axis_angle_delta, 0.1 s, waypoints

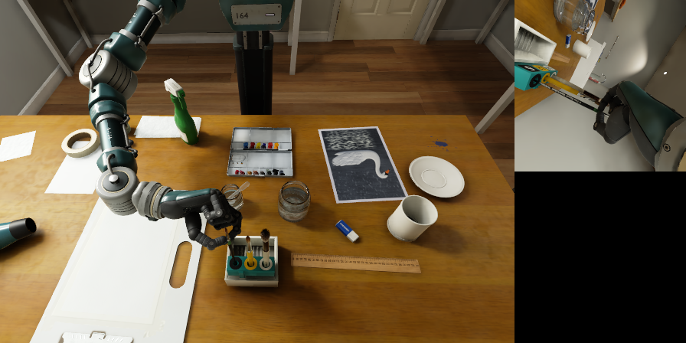R 706 -23 222, 76 63 -18, -63 77 4, 0, tips 17 38 106, 19 53 108, 7 45 63, -10 43 56, -22 42 51. Base. Camera 893 38 685, -60 -3 -80, -1 100 -3

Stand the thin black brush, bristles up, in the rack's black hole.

position: -0.1 0.0 -0.8; rotation: 0.86 0.50 0.09 0.7; thumb: 0.3 1.8 -1.1; index: 0.4 -1.7 -1.4; middle: 0.0 -0.1 0.1; ring: 0.0 0.0 0.1; little: 0.0 0.0 0.0
base: 0.0 0.0 0.0
